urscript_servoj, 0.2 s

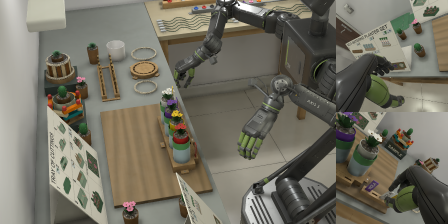R joints 92 56 -98 122 -138 69 -102, 507 -195 141, 16 1 -99, 99 -1 16, 5, tips 15 32 125, 16 61 125, 7 43 74, -10 40 66, -21 39 60. L joints 109 84 -85 123 70 -94 65, 410 401 265, 1 0 -100, -86 -50 0, 66, tips 15 -6 125, 21 -87 126, 4 -88 126, -12 -88 122, -27 -89 109. Torso joints 385. Base. Camera 873 1548 1301, -14 -80 -59, -98 20 -4
servoj([1.6130, 0.9690, -1.7169, 2.1260, -2.4010, 1.1990, -1.7751]) # right
rq_move(241) # right
set_thumb([0.015, 0.032, 0.125]) # right
set_index([0.016, 0.061, 0.125]) # right
set_middle([0.007, 0.043, 0.074]) # right
set_ring([-0.010, 0.040, 0.066]) # right
set_little([-0.021, 0.039, 0.060]) # right
servoj([1.8954, 1.4581, -1.4810, 2.1499, 1.2186, -1.6460, 1.1377]) # left
rq_move(78) # left
set_thumb([0.015, -0.006, 0.125]) # left
set_index([0.021, -0.087, 0.126]) # left
set_middle([0.004, -0.088, 0.126]) # left
set_ring([-0.012, -0.088, 0.122]) # left
set_little([-0.027, -0.089, 0.109]) # left
set_torso([0.385])
set_base([0.000, 0.000, 0.0000])

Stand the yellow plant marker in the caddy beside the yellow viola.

servoj([1.6300, 1.0378, -1.7166, 2.0311, -2.2683, 1.1164, -1.9444]) # right
rq_move(240) # right
set_thumb([0.015, 0.032, 0.124]) # right
set_index([0.015, 0.062, 0.125]) # right
servoj([1.8943, 1.4563, -1.4819, 2.1475, 1.2173, -1.6453, 1.1373]) # left
set_thumb([0.015, -0.005, 0.124]) # left
set_base([0.000, 0.000, 0.0001])
